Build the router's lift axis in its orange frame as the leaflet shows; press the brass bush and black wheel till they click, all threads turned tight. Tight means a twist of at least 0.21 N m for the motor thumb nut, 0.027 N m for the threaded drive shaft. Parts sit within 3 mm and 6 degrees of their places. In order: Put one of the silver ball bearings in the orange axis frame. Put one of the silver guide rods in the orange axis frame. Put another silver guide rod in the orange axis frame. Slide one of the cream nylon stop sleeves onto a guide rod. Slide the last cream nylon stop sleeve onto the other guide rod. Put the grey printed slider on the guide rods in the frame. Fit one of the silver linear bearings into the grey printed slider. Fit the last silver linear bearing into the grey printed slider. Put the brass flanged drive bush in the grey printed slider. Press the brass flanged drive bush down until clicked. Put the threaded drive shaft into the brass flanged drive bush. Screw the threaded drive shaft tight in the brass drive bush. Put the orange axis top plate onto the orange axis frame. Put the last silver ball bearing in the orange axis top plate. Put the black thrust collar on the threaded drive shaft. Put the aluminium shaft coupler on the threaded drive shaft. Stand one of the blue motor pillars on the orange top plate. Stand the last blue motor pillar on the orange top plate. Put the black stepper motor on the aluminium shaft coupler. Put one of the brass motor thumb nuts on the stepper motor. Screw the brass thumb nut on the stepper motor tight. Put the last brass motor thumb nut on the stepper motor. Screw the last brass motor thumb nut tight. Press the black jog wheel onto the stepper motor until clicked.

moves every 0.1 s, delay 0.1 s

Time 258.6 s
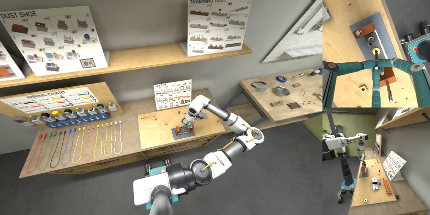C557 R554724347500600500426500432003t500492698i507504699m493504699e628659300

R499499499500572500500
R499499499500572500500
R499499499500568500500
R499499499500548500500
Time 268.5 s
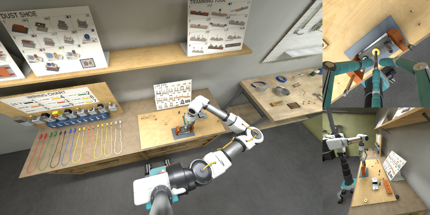C557 R553726347500600500565500424013t500487699i511507700m489506699e628660300

R499499499501428500500e503496496
R499499499500428500500
R499498499500428500500
R499499499500428500500
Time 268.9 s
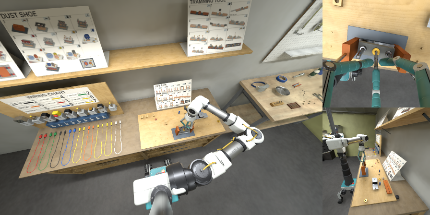C557 R554726347500600500600500497013t500487699i511507700m489506699e628659300

R499499499500428501500
R499499499500428500500
R499498499500429500500
R499499499500429500500
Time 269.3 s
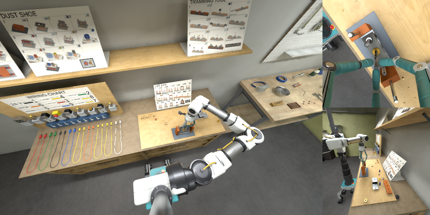C557 R554726347500600500569500572013t500487699i511507700m489506699e628660300

R499499498500428500500
R499499498500428500500e502497497
R499498498500428500500
R499498499500432500500
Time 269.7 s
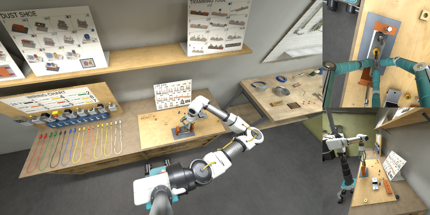C557 R554726347500600500493500600013t500487699i511507700m489506699e628660300

R499499499500451500500
hold
hold
hold
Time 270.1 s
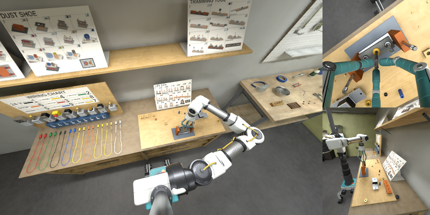C557 R554726347500600500437500577013t500487699i511507700m489506699e628659300

hold
hold
R499499499500501500500t500504501i496497500m503498501
R499499499500506500500
R499499499500524500500t500501500i499499500m501500500
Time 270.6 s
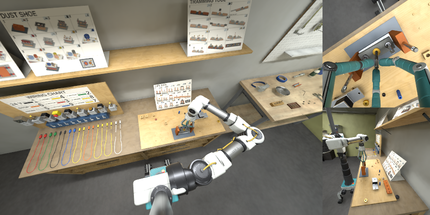C557 R554726347500600500436500577009t500490700i509505700m490505700e628659300

R499499498500544500500t500505498i493496497m507496497
R499499498500560500500
R499499498500568499500i492496498
R499499499500571499500t500506498i491496497m507496497
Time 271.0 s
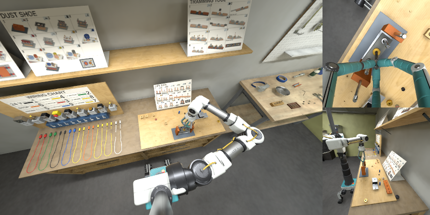C557 R554726347500600500480500598004t500492699i508504699m493504699e628660300

R499499499500571500500t500507497i490495496m509495496
R499499499500572500500t500508497i488494495m510494496e504496495
R499499498500572500500t500509497i487494495m511493496
R499499499500572500500t500510497i486493494m512492495
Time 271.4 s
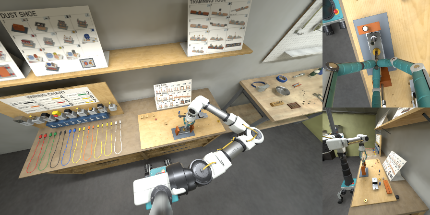C557 R554726347500600499559501581003t500492699i507504699m493504699e628660300

R499500499501572500500
R499499499501572499500
R499499498500572499500t500509497
R499499498500572500500t500508497i487494495m511493495
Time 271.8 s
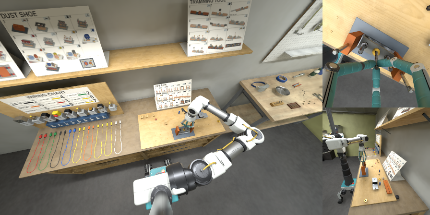C557 R554726347500600500599500510003t500493699i507504699m493504699e628659300

R499499499500572500500i488495495m510493496
R499499499500572500500t500507497
R499499499500571500500m510494496
R499500499500571500500e502496497
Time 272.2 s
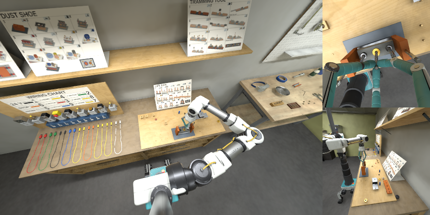C557 R554727347500600500574500433003t500492699i507504699m493504699e628660300

R499499498500572499500t500509497i487493495m512492495
R499499498500572499500i486493494m513492494
R499499498500572499500
R499499499500572500500
